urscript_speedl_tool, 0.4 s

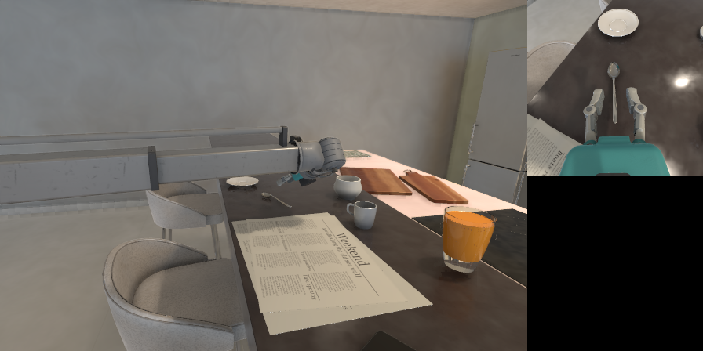R 67 264 873, -52 56 64, 77 0 63, 32. Camera 339, 0 27 96, 100 -1 0

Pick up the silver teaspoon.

speedl(in_tool([-0.043, -0.001, 0.028, 0.00, 0.00, 0.00]), a=5)
rq_move(139)
